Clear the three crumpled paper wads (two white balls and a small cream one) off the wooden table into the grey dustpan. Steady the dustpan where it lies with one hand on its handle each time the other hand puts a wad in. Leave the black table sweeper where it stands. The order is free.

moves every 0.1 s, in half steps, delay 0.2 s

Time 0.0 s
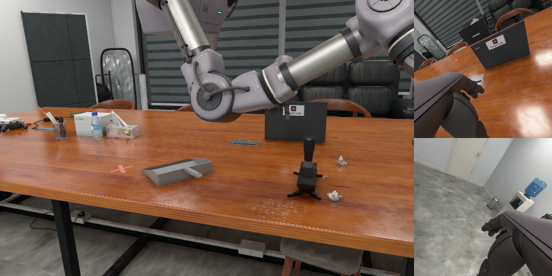C516 R587536352509600498551494414096t515488623i526605624m505606625r484606622l460602603e506526410 L575568569510600501509500400096t515512623i526395624m505394625r484394622l460398603e494536555

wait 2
Lr501511501l500502501
Lr504542494l505524507
Lr505563467l511553495
Lr504551447l512561467
Lr501523457l507539453
Lr500504479l502511465
Lr500501493l499498485
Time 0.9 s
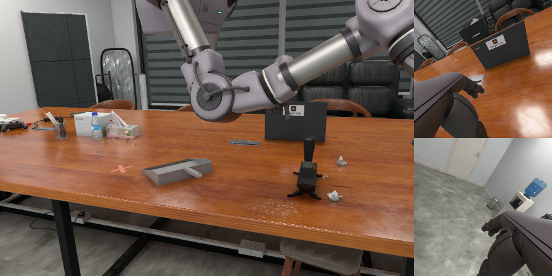C516 R587536352509600498551494414096t515488623i526605624m505606625r484606622l460602603e506526410 L575569569510600501509500400096t515512623i526395624m505394625r489457591l471451598e494536555

Lr500500495l500499494
B500502495
Lr500499498 B501506483
B503512466
B504518450
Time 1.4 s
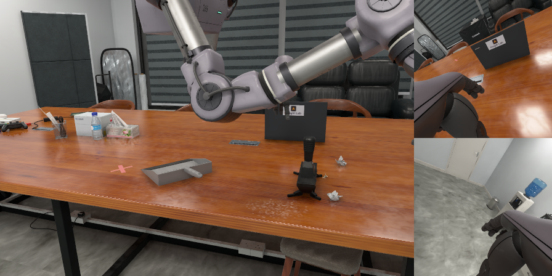C516 R586536352509600498551493414096t515488623i526605624m505606625r484606622l460602603e506526410 L575569569510600501509500400096t515512623i526395624m505394625r489460567l473462560e494536556

B505522438
B506524431
B506524429
B506524430
B505522438
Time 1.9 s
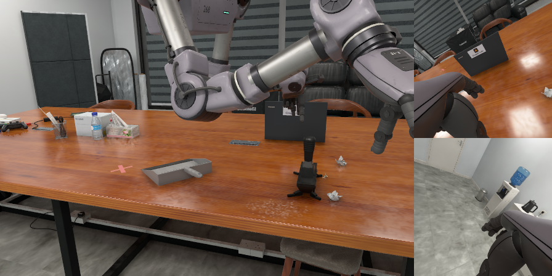C516 R563536344509600496535494406096t515488623i526605624m505606625r484606622l460602603e494526416 L591569560509600499491500400096t515512623i526395624m505394625r489460566l473463560e509536561

B504517451
B502511467
B501505484
hold
hold
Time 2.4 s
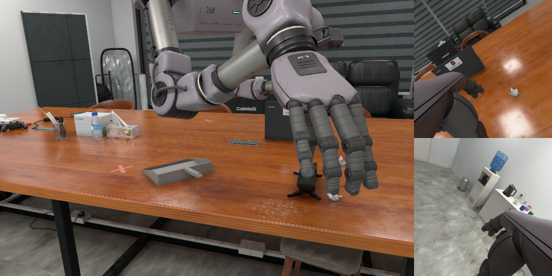C516 R536536340508600495515494401096t515488623i526605624m505606625r484606622l460602603e483526424 L607568546509600497471500404096t515512623i526395624m505394625r489460566l473463560e527536564

hold
hold
hold
R495528521493498497500t500502501i500498501m500497500r500497500l500498501 L509504503501512502500t500497501i500502501m500503500
R491556543485496496500t500506501i499494501m500494500r501494500l501496502 L522510507501524502500t500494501i499506501m500506500
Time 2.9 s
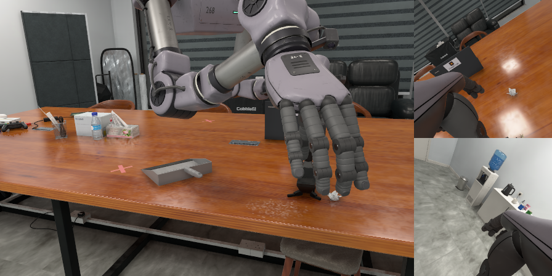C516 R535536340508600495515494401096t515488623i526605624m505606625r484606622l460602603e483526424 L607569545509600497471500404096t515512623i526395624m505394625r489460566l473463560e527536564

R485580566482494495500t500509501i499491501m500491500r501491500l501493503 L526514513502532503500t500491501i499509501m500509500
R482584573479494495500t500510501i499490500m500490500r501490500l501494503 L530514511502536503500t500490500i499510500m500510500
R477582579479492495500t500510500i499490500m500489500r501490500l501495502 L530516508503538505500t500490500i499510500m500511500
R474580586481488494500t500511500i499490500m500489500r501489500l501495502 L528518510505540504500t500498500i500499500m500501500
R473574587484486494500t500511500i499490500m500489500r501489500l501493502 L527516508505538504500t500486501i500506501m500507500r500500499l500500499
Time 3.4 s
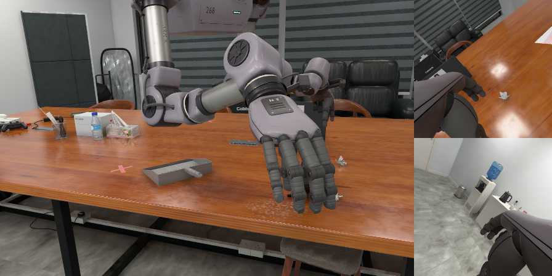C516 R532551353511597481518479404081t515498625i525594626m505596625r485595622l462595607e474535442 L613572547506600497448500415081t515501624i525406626m505405625r489460566l473463560e530535571

R469568589484484494500t500502500i500501500m500498500r501494500l502492502 L526518506503538505500t500497500i500501500m500502500r500501500l500499500
R469564592487480495500t500512500i500495500m500497500r500495500l502491501 L525518507503538505500t500496500m500505500r500501500
R468560595488478496500t499500500i500499500r500499500l501497501 L523518509504538502500i500501499m500502500r500500501
R468554598489476498500t500503500i500496500m500495500r500497500l501497500 L523518506504538502500i500502500r500499500
R469550599491474497500i500500499m500499500l500498500 L522518507505538504500t500492500m500504500
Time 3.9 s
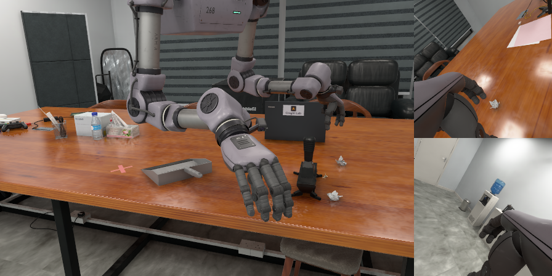C516 R525569376519593469531464412058t515512625i524585626m505585625r486583622l464583609e457538471 L620576549500600500422501438068t515493625i524410626m505411625r489461566l473462560e534533582

R470548601492470498500t501519497i499491499m500496499 L522516507505538504500t501476497i499510500m500512498r500500497l500500498
R468546602493468500500t500500499i500499500m500499500 L519518506503538505500t500499500i500500499m500501500r500501500l500501500
R470540604494466499500t500503500i500497500m500498500 L519518506503538505500t500509500i500499499m500496500r500500501
R471536603494466499500t500492501i500502500 L519518506505538504500
R470534604494464499500 L517518507505538504500i500499500
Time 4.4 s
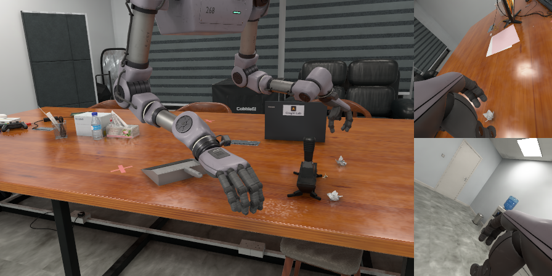C516 R518581402527590467551457425046t515519624i523579625m505581625r486581622l465581609e442531493 L625581551497600505405499468050t515482624i524415625m505418625r489460565l473462559e539528592

R468530602496462501500 L516518509504538502500
R465528607497460499500t500498500 L516518509504540502500
R466524606499460498500 L514518510504538502500
R469522606500460500500 L515518511504538502500
R472518604501460502500 L514518513504538502500
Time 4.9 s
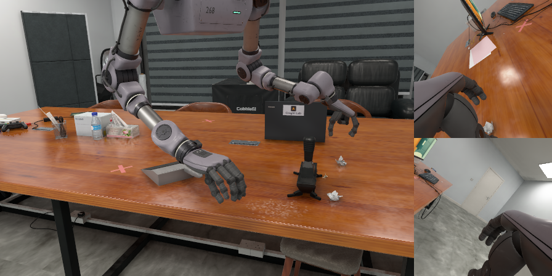C516 R511588430537589473572454448052t515514624i524580625m505580625r486581622l465581609e430520506 L630586553497599511400497503066t515493624i524413625m505413625r489460567l473463560e545523601

R472516600504460502500 L512518514503538501500
R472514600504460502500 L510518515503538501500
R475514597506460501500 L509518516502538499500
R475514597507460503500 L509518520503540498500
R476512592507460503500 L509516523502538496500
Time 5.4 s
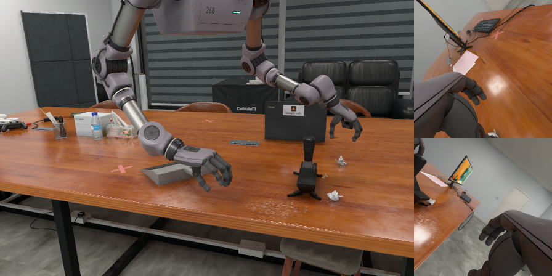C516 R504592458543590489586456476052t515513624i524580625m505580625r486581622l465581609e422511511 L633591556501599515407495536066t515494624i524413625m505413625r489460567l473463560e551517609

R476510589508460502500 L508516526503538493500
R476510589509460503500 L509518530502538489500
R475510588509462503500 L507516532501536487500
R473510587509462503500 L504516534503534486500
R469510589508460504500 L502518538503534483500
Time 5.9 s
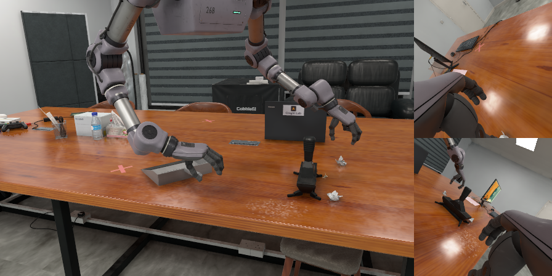C516 R498595484541591509591459505052t515513624i524580625m505580625r486581622l465581609e418506513 L636595563513598516425499566066t515494624i524413625m505413625r489460567l473463560e555510615

R465508590509462506500 L499520537502534482500
R458506594510462508500 L496522537502534482500
R455506594510466508500 L495526535502532482500
R454510588507468507500 L493532532502530482500
R461524571506476505500 L493544525500524486500
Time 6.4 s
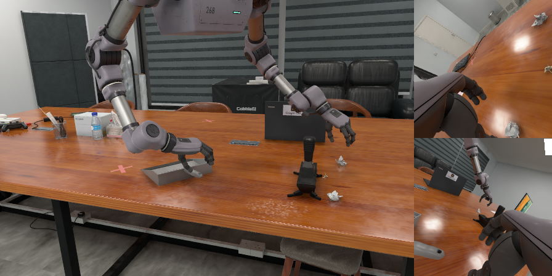C516 R488596509530591529587461532052t515513624i524580625m505580625r486581622l465581609e416502515 L637600572532594511449507586066t515494624i524413625m505413625r489460567l473463560e555506618

R472534548503484505500 L490550514499516491500
R489528522502492503500 L492536503499508496500
R497512507 L497514499
hold
hold
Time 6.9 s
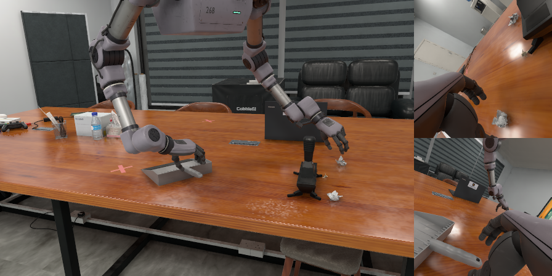C516 R481602524521591537582463544052t515513624i524580625m505580625r486581622l465581609e419502518 L635610576542590505465511593066t515494624i524413625m505413625r489460567l473463560e552513612

L500500500
hold
R501500497
hold
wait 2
R508520512500498500500 L506522498
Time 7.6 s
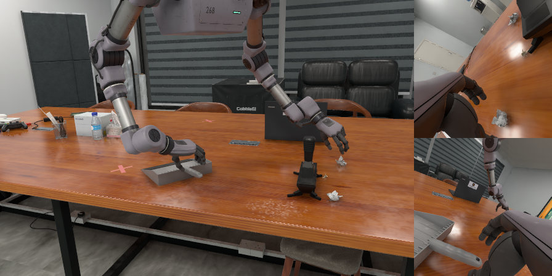C516 R481602524521591537582463544052t515513624i524580625m505580625r486581622l465581609e419502518 L635610577542591505465511593066t515494624i524413625m505413625r489460567l473463560e552513612

R514538524 L511546495
R519546528500498500500 L516554491
R514544527 L517548493
R510536522 L515538497
R507528517 L512526499
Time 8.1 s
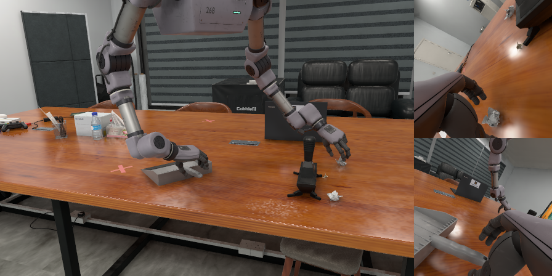C516 R484609528521591537581463545052t515513624i524580625m505580625r486581622l465581609e423507518 L638618576542590505465511593066t515494624i524413625m505413625r489460567l473463560e554520604

L504514499
R502504503
R500500500
Rt500502500i500498500m500498500r500498500l500499500 Lt500498500i500503500m500502500
Rt500505500i500495500m500495500r500495500l501496500 Lt500494500i499506500m500505500
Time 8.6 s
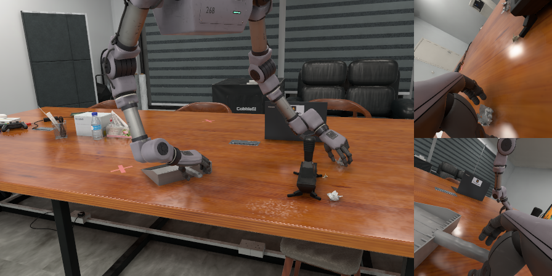C516 R485614531520591537581463545052t515513624i524580625m505580625r486581622l465581609e428510518 L639623575542591505465511593066t515494624i524413625m505413625r489460567l473463560e558524597

Rl501496500 Lt500491500i499509500m500508500
Rt500505500i500495500m500495500r500495500l501496500 Lt500489500i499510500m500510500
Rt500504500i500496500m500495500r500495500l501496500 Lt500489500i499511500m500511500
Rt500504500i500496500m500495500r500495500l501496500 Lt500490500i499511500m500511500
Rt500504500i500496500m500495500r500495500l501496500 Lt500490500i499511500m500511500
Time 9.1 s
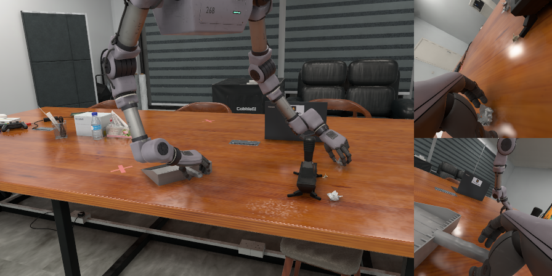C516 R485614531520591537581463545041t515519624i523575625m505575625r487575622l466577609e428510518 L640623575542591505465511593046t515484624i523423625m505422625r489460567l473463560e558524597

Rt500504500i500496500m500495500r500495500l501496500 Lt500490500i499511500m500511500
Rt500504500i500496500m500495500r500495500l501496500 Lt500490500i499510500m500511500
Rt500504500i500496500m500495500r500495500l501495500 Lt500490500i500505500m500505500
Rt500504500i500496500m500501500r500495500l501495500 Lt500495500i500505500m500505500
Rt500504500i500496500m500501500r500495500l501495500 Lt500497499i500502499m500501499
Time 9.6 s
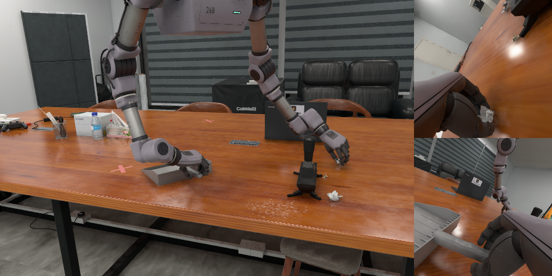C516 R485614531520591537581463545029t515524624i522569625m505567625r487567622l467570609e428510518 L640623575542591505465511593017t515470625i522439626m505439626r489460567l473463560e558524597

Rt500505500i500496500m500502500r500495500l501495500 Lt501493498i499506499m500505499r500500499l500500499
Rt500505500i500496500r500497500l501495500 Lt501487496i499508498m500507498r500500497l500500498
Rt500504499i500499500m500499500l500498500 Lt501485496i499509498m500508498l500500497
Rt500508498i500497499m500497500r500498499l500499500 Lr500500497
Rt501511496i500495498m500497499 L500498500r500500497l500500497
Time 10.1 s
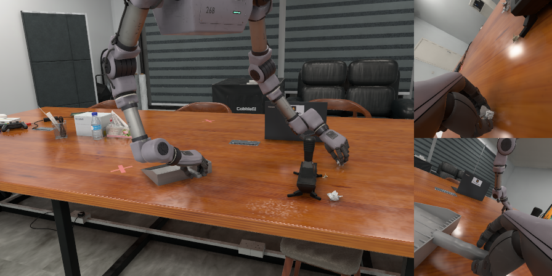C516 R485614531520591537581463545023t515528625i522565626m505568625r488563622l469562610e428510518 L640623575542591505465511593008t515465624i521442626m505442625r489460565l473463558e558524597

Rr500497499 L496488501500502500500r500500497
Rt501512497i499493498m500497499l500498500 L489474502501504502500t501492497r500500497l500500498
L472462502499508503500t501494499i500504499m500503499r500500497l500499498
L456460499499512503500t501496499i500503499m500502499r500499498
Rr500496499 L434464497496520505500t501497499l500499499
